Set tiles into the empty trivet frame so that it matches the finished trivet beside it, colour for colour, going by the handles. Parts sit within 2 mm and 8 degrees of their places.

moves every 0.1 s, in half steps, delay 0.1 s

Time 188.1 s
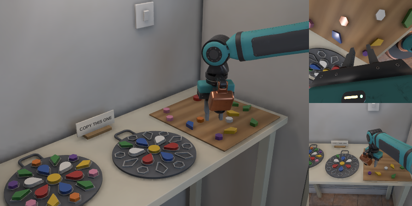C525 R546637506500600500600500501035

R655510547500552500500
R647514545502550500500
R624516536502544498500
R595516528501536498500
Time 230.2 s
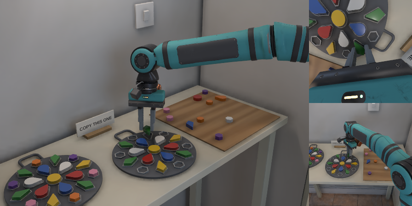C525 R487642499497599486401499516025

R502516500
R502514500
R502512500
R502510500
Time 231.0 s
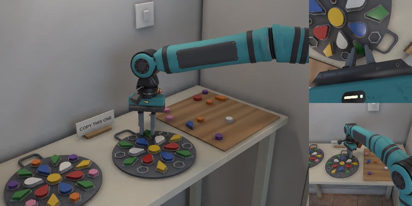C525 R488646499498599487401500516025

hold
R502498500500500500514
R502498500500500500507
hold
hold
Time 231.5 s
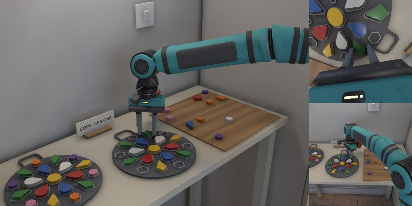C525 R488646499498599487401500516033

R500496500
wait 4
R500488500
R502476502
R507460503
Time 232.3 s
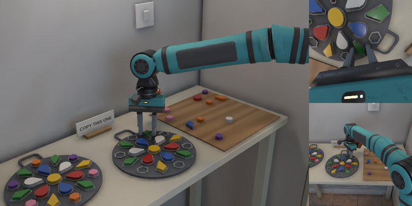C525 R488646499498599486401500516032

R520448509500496502500
R544448523502492502500
R573456539506486499500
R603472554508480499500
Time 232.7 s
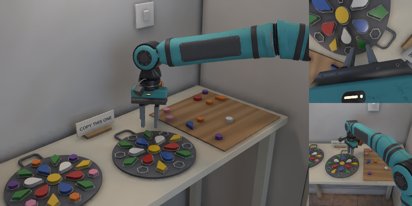C525 R491639501498599487401500513032

R623486564510476499500
R635496572510474499500
R638504572512474499500
R636510573512474500500
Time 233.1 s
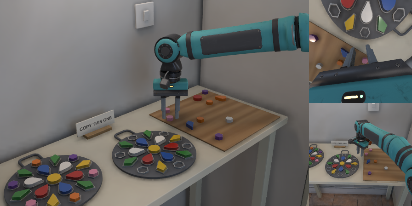C525 R510637511500600492400500500032

R631516570512476500500
R609516558510478501500
R585516543508482501500
R551512526506488501500
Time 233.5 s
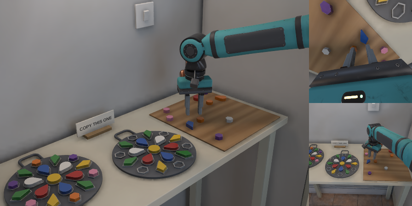C525 R530639522500600497401499487032

R528508514504492499500
hold
hold
hold
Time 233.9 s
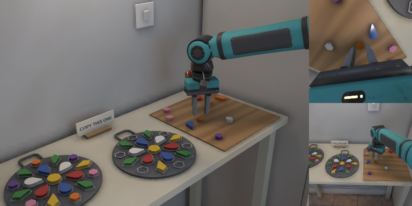C525 R534641525500600499402500483032

R502504500
R500512500502498500500
R500522498
R500526498
R502524498
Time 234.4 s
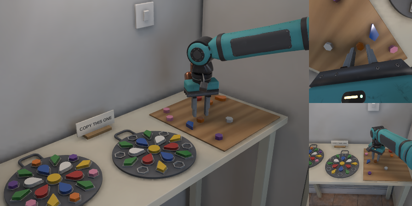C525 R534643525500600500402500482032

R502518500
hold
hold
hold
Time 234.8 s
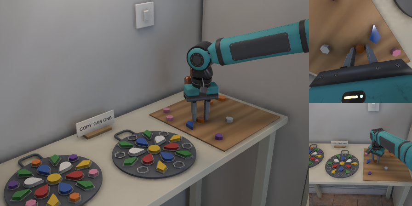C525 R534647524500600500402500482032

R502498498500500502468
hold
hold
hold
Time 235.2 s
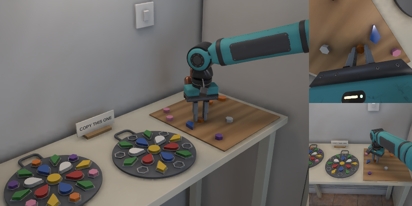C525 R534647524500600500402500482022

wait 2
R502488500
R502478500
R496460497500502500500
R485450491500508500500
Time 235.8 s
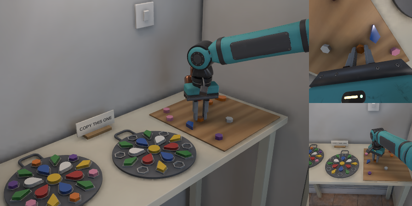C525 R534645524500600500402500482022

R459450478500520500500
R431458463500534500500
R400474449500548500500
R379486438498558500500
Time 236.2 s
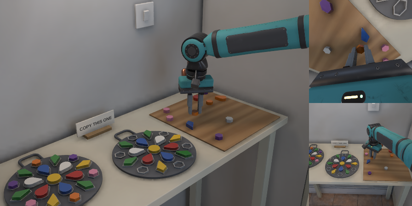C525 R527638521500600501400500494022

R368494432498562500500
R364498431498564500500
R364500429500566502500
R366504429500566502500
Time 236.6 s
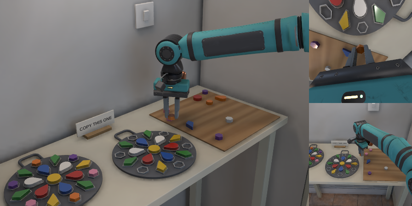C525 R506637510501600500404501528022

R369510431499566503500
R374516434498564501500
R393518445498556501500
R420516458498546501500
